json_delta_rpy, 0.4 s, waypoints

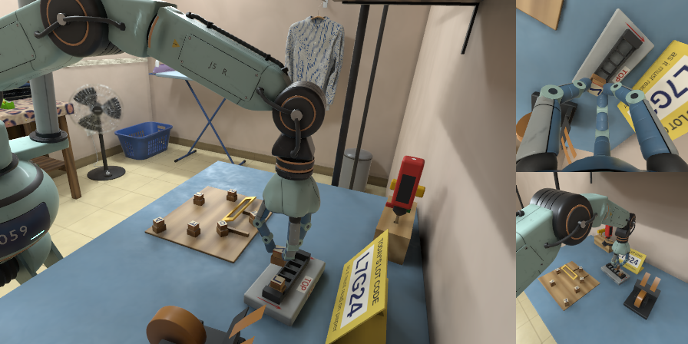R 649 113 99, 0 0 -100, 100 -1 0, 13, tips 0 -26 148, 7 5 147, -7 5 147. Base. Camera 769 -322 442, -35 85 -40, 91 41 5

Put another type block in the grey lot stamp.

{"arm": {"position": {"x": 14.3, "y": -4.6, "z": -10.5}, "rotation": {"roll": 0.5, "pitch": -0.5, "yaw": -5.5}, "grip": 0.00, "thumb": {"thumb_x": 0.0, "thumb_y": 10.4, "thumb_z": -3.6}, "index": {"index_x": -4.6, "index_y": -7.5, "index_z": -3.8}, "middle": {"middle_x": 4.4, "middle_y": -7.2, "middle_z": -3.6}}, "base": {"forward": 0.0, "left": 0.1, "turn_left": 0.0}}
